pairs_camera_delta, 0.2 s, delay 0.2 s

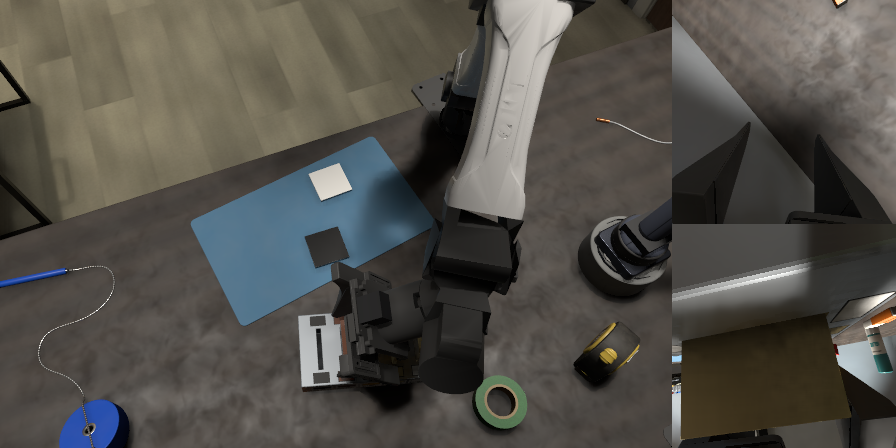R 10 146 676, -80 33 50, 9 89 -45, 72. L 193 375 438, -50 47 73, 51 -51 69, 75. Camera 714, 0 -45 -89

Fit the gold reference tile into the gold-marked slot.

R: position x=+20 y=-4 z=+0 rotation rx=+0.4 ry=+0.9 rz=+0.7 | L: position x=+0 y=+0 z=+0
